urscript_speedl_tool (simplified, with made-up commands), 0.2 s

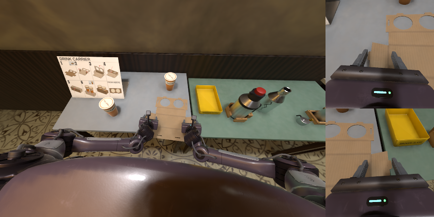R 186 676 326, 19 63 75, 98 -14 -13, 69. L -85 676 359, 0 63 77, 98 14 -12, 69. Base. Camera 708, 0 84 54, 100 0 0

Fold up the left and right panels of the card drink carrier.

right: speedl(in_tool([0.013, 0.048, -0.009, 0.27, 0.03, 0.32]), a=5)
right: rq_move(97)
left: speedl(in_tool([0.018, -0.054, -0.014, -0.26, 0.00, -0.31]), a=5)
left: rq_move(98)
set_base([0.000, 0.000, 0.00])
